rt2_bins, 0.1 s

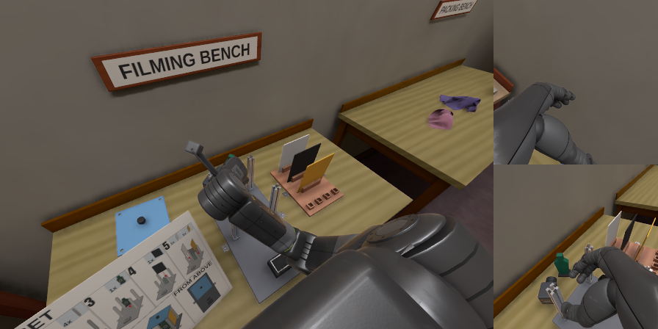R 420 -165 267, 62 21 -76, 32 -95 -1, 38, tips 15 21 124, 24 73 125, 6 73 125, -10 40 66, -22 39 59. L 454 387 495, 59 -73 -34, -74 -66 12, 96, tips 15 12 123, 21 -106 124, 4 -106 125, -13 -107 122, -28 -104 102. Base. Head -31 46. Camera 59 -39 695, 59 -36 -72, -52 -85 0

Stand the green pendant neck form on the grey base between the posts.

0 130 126 127 127 132 140 127 128 128 128 128 128 128 128 128 128 128 128 128 128 128 128 128 128 128 128 128 128 0 128 128 128 128 128 128 128 128 128 128 128 128 128 128 128 128 128 128 128 128
